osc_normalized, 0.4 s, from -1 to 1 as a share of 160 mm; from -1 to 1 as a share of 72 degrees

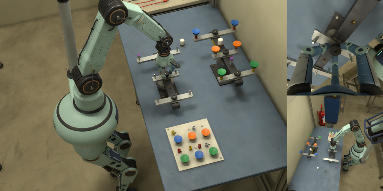R 376 88 119, 1 0 -100, -100 -5 -1, 31, tips 0 -23 147, 21 12 147, -20 12 147. Base. Camera 95 -1209 1597, 7 62 -78, 97 -23 -9

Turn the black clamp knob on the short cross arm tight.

[0.000, 0.000, 0.000, 0.000, 0.000, 0.000, 0.84, 0.000, 0.097, -0.046, -0.126, -0.072, -0.072, 0.134, -0.076, -0.076, 0.000, 0.000, 0.000]
